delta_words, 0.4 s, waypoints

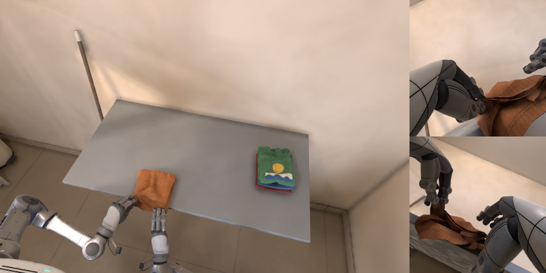R -196 1116 406, -5 18 98, 1 -98 18, 104, tips 9 -9 133, 25 111 135, 7 112 135, -12 111 131. L -309 1068 460, 42 47 77, -18 88 -44, 0, tips 18 -49 132, 25 -60 136, 6 -59 136, -11 -52 131. Base. Camera 1104, 1 79 62, 100 -1 0

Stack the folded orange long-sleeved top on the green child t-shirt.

R right 6 away 30 cw 1 close 1t500500500i500500500m500500500r500500500 L right 0t500490495i497512495m500506497r500500500 B500500500
